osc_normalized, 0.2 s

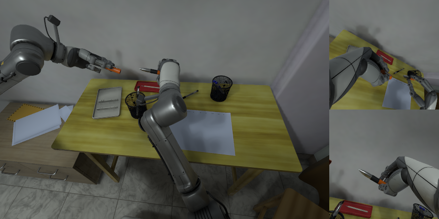R 697 -83 221, 70 34 -63, 70 -15 70, 9, tips 16 36 133, 25 61 135, 5 62 135, -10 70 131. L 661 103 264, 2 -90 -43, -76 -29 58, 7, tips 17 -38 133, 25 -58 134, 6 -65 135, -11 -47 60. Base. Camera 199 -199 627, 61 14 -78, 16 -99 -6

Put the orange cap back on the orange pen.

[0.000, 0.000, 0.000, 0.000, 0.000, 0.000, 1.00, 0.000, 0.000, 0.000, 0.000, 0.000, 0.000, 0.000, 0.000, 0.000, 0.000, 0.000, 0.000, 0.053, -0.070, 0.055, -0.081, 0.080, 0.147, 1.00, 0.000, 0.000, 0.000, 0.000, 0.000, 0.000, 0.000, 0.000, 0.000, 0.000, 0.000, 0.000, 0.000, 0.000, 0.000]
